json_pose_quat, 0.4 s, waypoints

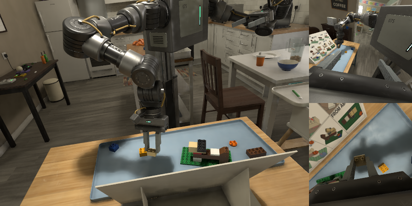R 335 -573 109, 13 -23 -96, -93 -37 -3, 31. L 376 53 438, -51 -83 -22, -84 54 -6, 110. Camera 743 -934 568, -64 62 -46, 73 68 -10
{"right": {"position": [0.335, -0.573, 0.109], "rotation": [0.062, 0.819, -0.558, 0.119], "gripper": 0.031}, "left": {"position": [0.376, 0.053, 0.438], "rotation": [0.537, 0.358, -0.693, 0.321], "gripper": 0.110}}

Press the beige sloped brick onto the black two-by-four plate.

{"right": {"position": [0.366, -0.538, 0.118], "rotation": [0.021, 0.922, -0.365, 0.124], "gripper": 0.022}}
